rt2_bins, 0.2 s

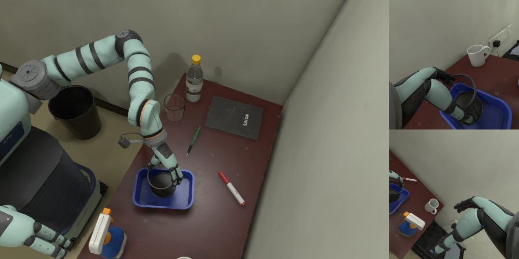R 564 -132 403, 0 0 -100, 100 0 0, 81, tips 13 -10 103, 18 89 104, 3 90 105. L 651 117 141, -6 -33 -94, -99 17 0, 78, tips 13 9 103, 18 -83 105, 3 -80 105. Camera 801 -111 864, -15 49 -86, 93 37 5

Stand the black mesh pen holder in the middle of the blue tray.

0 128 128 128 128 128 128 0 128 128 128 128 128 128 128 128 128 128 128 120 128 128 128 56 128 128 128 128 128 128 128 128 128
